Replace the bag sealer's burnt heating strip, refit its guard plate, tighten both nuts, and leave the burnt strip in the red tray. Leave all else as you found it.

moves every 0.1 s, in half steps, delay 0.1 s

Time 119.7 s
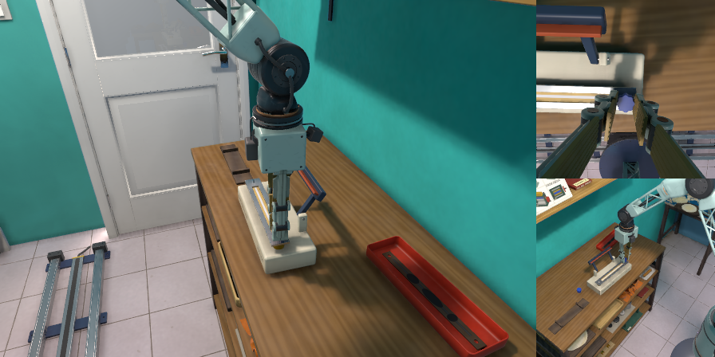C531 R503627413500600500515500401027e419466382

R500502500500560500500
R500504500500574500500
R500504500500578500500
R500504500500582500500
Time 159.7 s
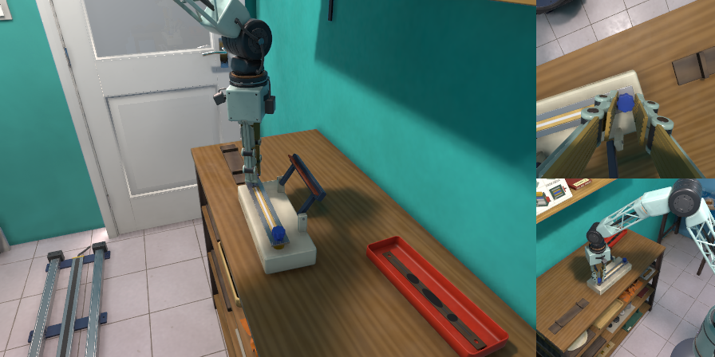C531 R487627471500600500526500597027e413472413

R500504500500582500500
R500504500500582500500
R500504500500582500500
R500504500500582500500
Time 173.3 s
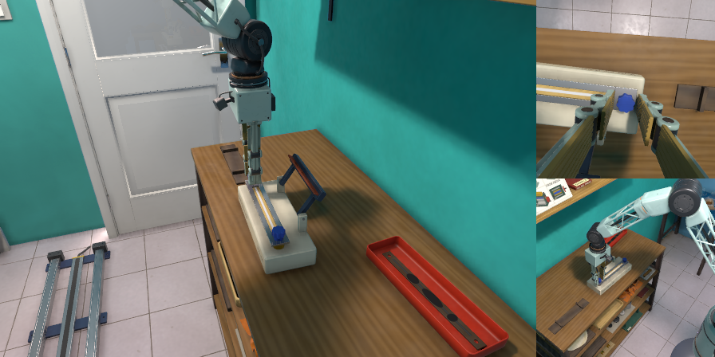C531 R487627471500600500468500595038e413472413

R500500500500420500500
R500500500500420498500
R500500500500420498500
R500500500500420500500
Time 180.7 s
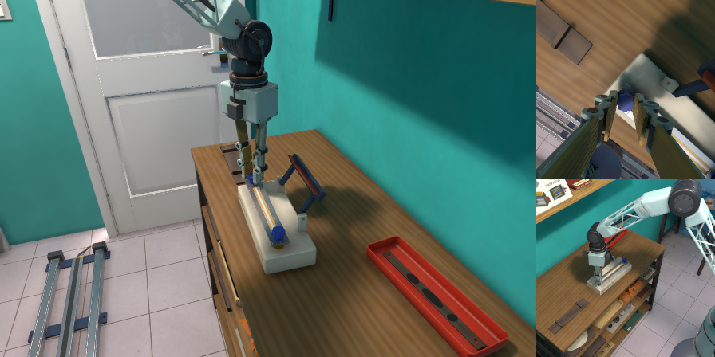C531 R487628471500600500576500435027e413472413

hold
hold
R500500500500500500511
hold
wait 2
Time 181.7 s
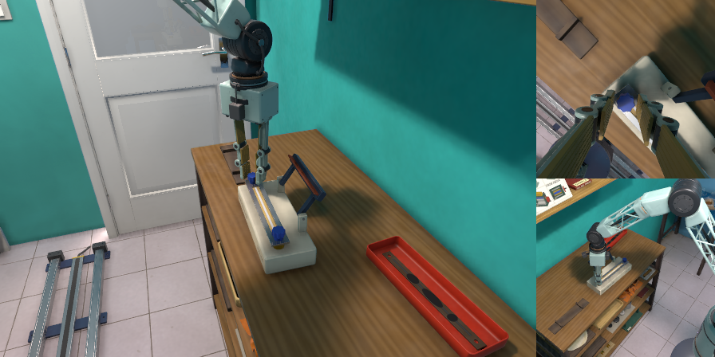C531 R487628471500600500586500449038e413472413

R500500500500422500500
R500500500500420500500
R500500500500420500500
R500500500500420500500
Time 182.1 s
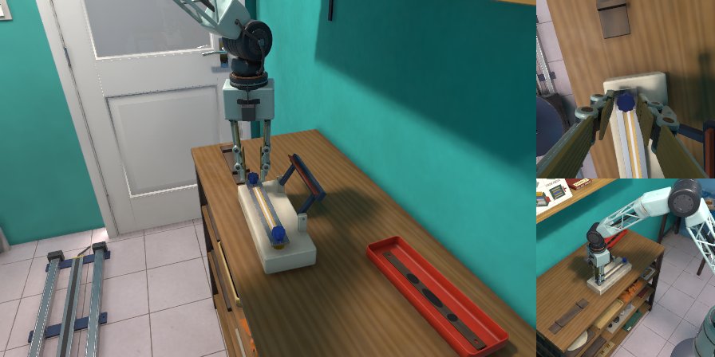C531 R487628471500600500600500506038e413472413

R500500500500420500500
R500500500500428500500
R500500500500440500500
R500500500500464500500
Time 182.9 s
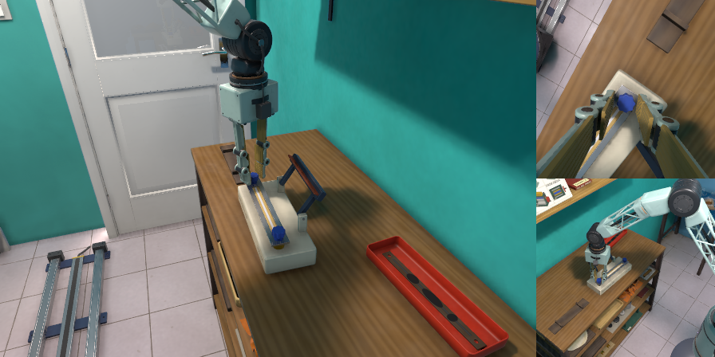C531 R487628471500600500574500567038e413472413

hold
hold
R500500500500502500500
hold
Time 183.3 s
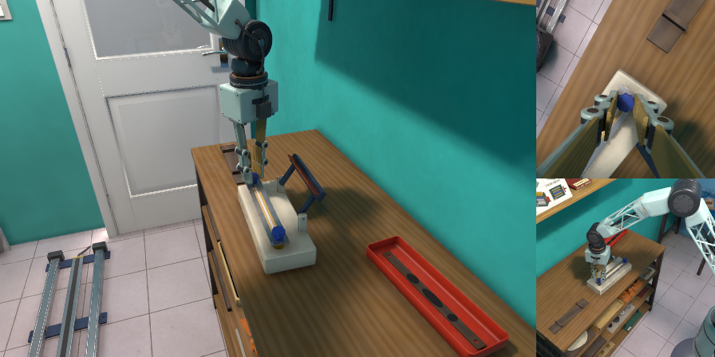C531 R487628471500600500574500568027e413473413

R500500500500504500500
R500500500500528500500
R500500500500556500500
R500500500500574500500
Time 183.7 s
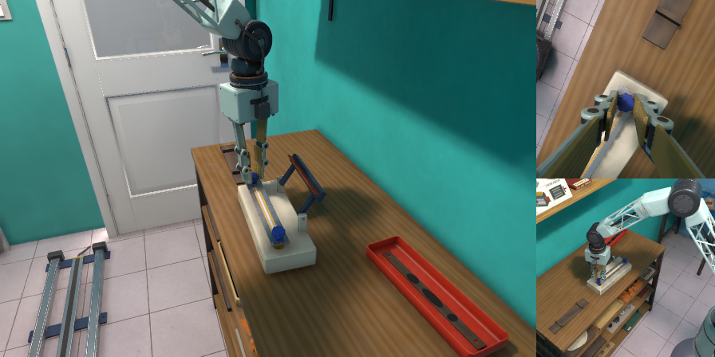C531 R487628471500600500583500556027e413473413

R500500500500580500500
R500500500500580500500
R500500500500578500500
R500500500500566500500
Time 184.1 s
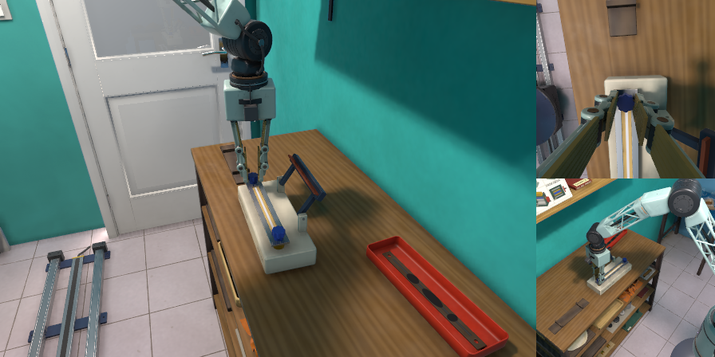C531 R487628471500600500600500502027e413473413

R500500500500538500500
hold
hold
R500500500500504500515
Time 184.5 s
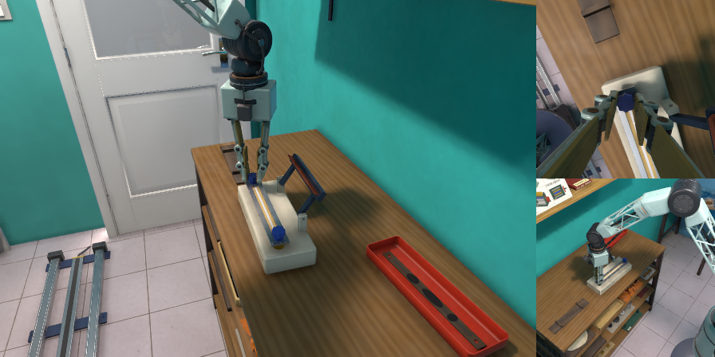C531 R487628471500600500598500481027e413473413

hold
hold
hold
hold
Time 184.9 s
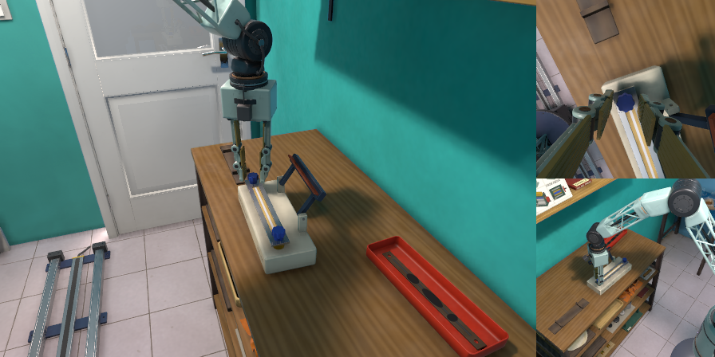C531 R487628471500600500598500480042e413473413

hold
R500486500500498500500
R500472500500492500540
R498452498503486496540
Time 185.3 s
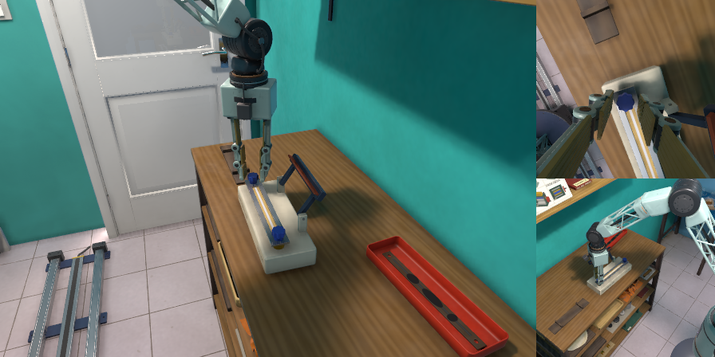C531 R487626471500600500598500481042e413472413

R493444495507480491540
R487440490512476482540
R484448486515474476540
R480452484518476471540
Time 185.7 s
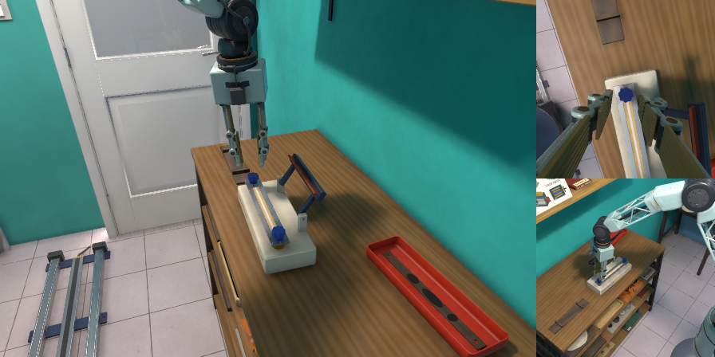C531 R486614470509599507600491496051e404464406

R480454484518476469540
R480456483516476468528
R480458484514478468500
R480460486512482470500
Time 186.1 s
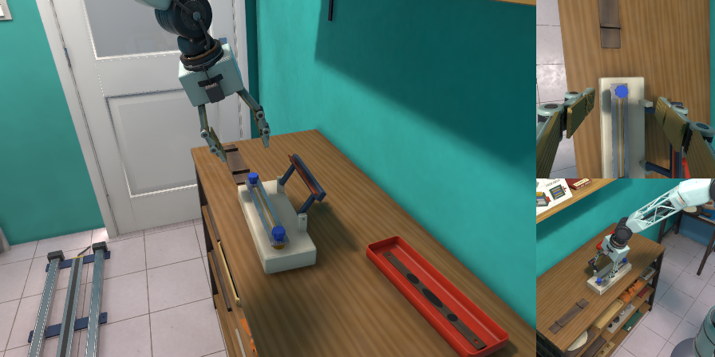C531 R481605466530593523594467511100e386452392

R484466488509484475500
R491478491506488483500
R495488495505494489500
R498494498501496496500
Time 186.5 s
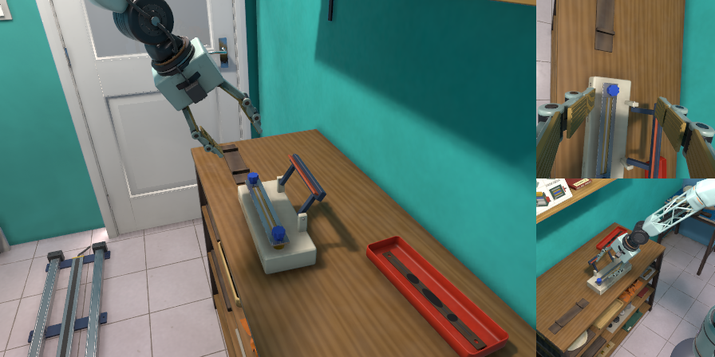C531 R478598464542584533585450518100e375447383

hold
R500500500500500500500
hold
R500500500
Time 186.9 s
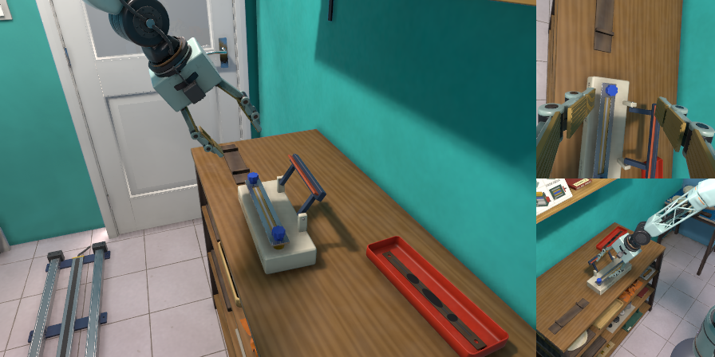C531 R478598464543583534584449519100e374446382

hold
hold
hold
hold
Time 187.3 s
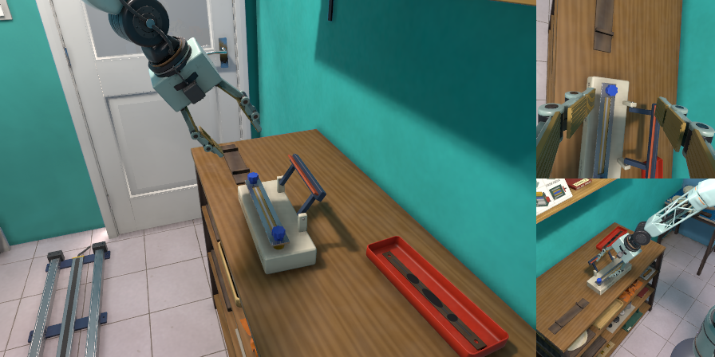C531 R478598464543583534584449519100e374446382

hold
hold
hold
hold
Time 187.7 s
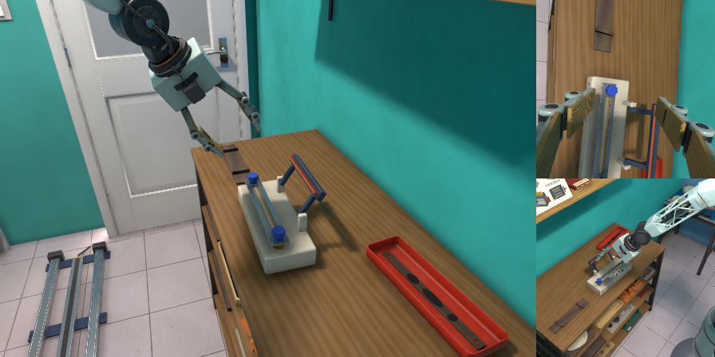C531 R478598464543584534584449519100e374446382

hold
hold
hold
hold
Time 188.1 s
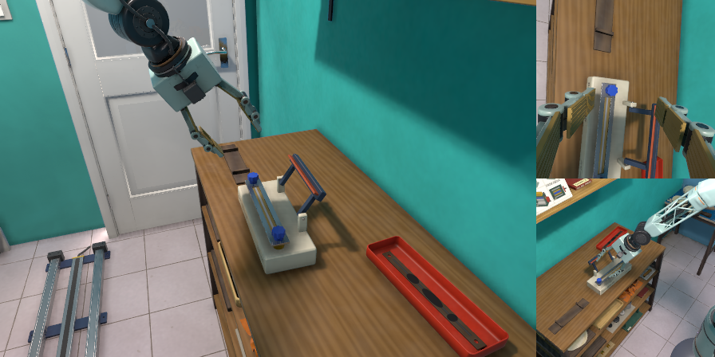C531 R478598464543584534584449519100e374446382

done
